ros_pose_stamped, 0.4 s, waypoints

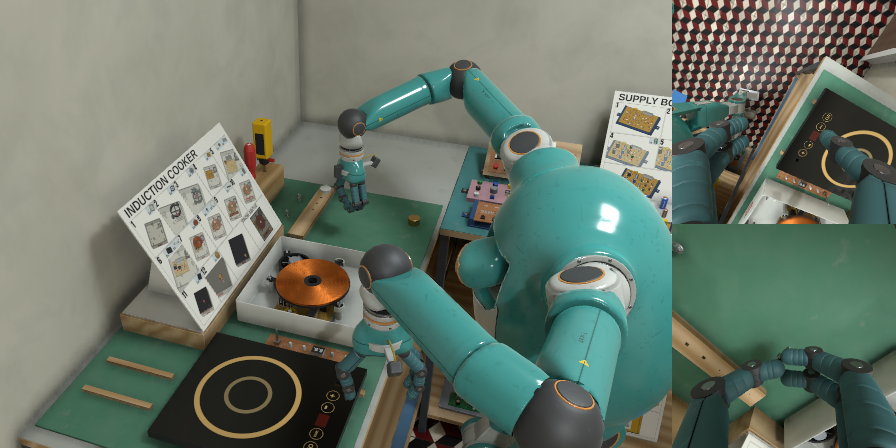R 424 -410 87, 2 1 -100, -60 80 0, 0, tips 0 -8 130, 12 5 131, -12 4 130. L 341 292 198, -1 0 -100, 98 18 -1, 78, tips 0 48 146, 12 -47 147, -12 -47 147. Base. Camera 366 1004 976, 5 -83 -55, -100 -7 1
right_pose: {position: {x: 0.4243, y: -0.4105, z: 0.0872}, orientation: {x: -0.318, y: 0.948, z: 0.004, w: 0.010}}
right_gripper: {position: 0.0000}
right_thumb: {thumb_x: 0.0000, thumb_y: -0.0080, thumb_z: 0.1296}
right_index: {index_x: 0.0115, index_y: 0.0053, index_z: 0.1310}
right_middle: {middle_x: -0.0115, middle_y: 0.0037, middle_z: 0.1296}
left_pose: {position: {x: 0.3407, y: 0.2922, z: 0.1979}, orientation: {x: -0.639, y: -0.769, z: 0.005, w: 0.004}}
left_gripper: {position: 0.0781}
left_thumb: {thumb_x: 0.0000, thumb_y: 0.0484, thumb_z: 0.1455}
left_index: {index_x: 0.0115, index_y: -0.0469, index_z: 0.1466}
left_middle: {middle_x: -0.0115, middle_y: -0.0466, middle_z: 0.1466}
base: {forward: 0.0000, left: 0.0000, turn_left: 0.000}

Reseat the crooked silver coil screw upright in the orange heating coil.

right_pose: {position: {x: 0.4231, y: -0.4285, z: 0.0587}, orientation: {x: -0.318, y: 0.948, z: -0.001, w: 0.005}}
right_gripper: {position: 0.0004}
right_thumb: {thumb_x: 0.0000, thumb_y: -0.0066, thumb_z: 0.1289}
right_index: {index_x: 0.0115, index_y: 0.0026, index_z: 0.1293}
right_middle: {middle_x: -0.0115, middle_y: 0.0033, middle_z: 0.1295}
left_pose: {position: {x: 0.3407, y: 0.2922, z: 0.1980}, orientation: {x: -0.638, y: -0.770, z: 0.005, w: 0.005}}
left_gripper: {position: 0.0782}
left_thumb: {thumb_x: 0.0000, thumb_y: 0.0488, thumb_z: 0.1455}
left_index: {index_x: 0.0115, index_y: -0.0473, index_z: 0.1466}
left_middle: {middle_x: -0.0115, middle_y: -0.0478, middle_z: 0.1466}
